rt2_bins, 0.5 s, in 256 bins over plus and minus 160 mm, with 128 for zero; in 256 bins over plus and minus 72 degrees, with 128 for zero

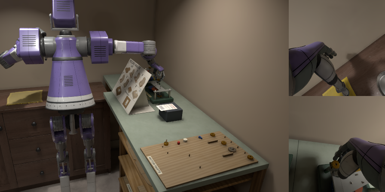R 240 -669 110, 0 0 -100, -50 -87 0, 24, tips 15 27 124, 24 66 125, 6 67 125, -10 43 56. L 496 175 245, 0 0 -100, -100 0 0, 96, tips 15 12 123, 21 -106 124, 4 -106 125, -13 -107 122. Base. Camera -1455 -59 725, 88 -26 -39, -27 -96 4

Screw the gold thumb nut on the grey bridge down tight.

0 128 128 128 128 128 218 193 128 128 128 128 128 128 128 128 128 128 127 132 128 128 128 128 128 128 0 128 128 128 128 128 128 128 128 128 128 128 128 128 128 128
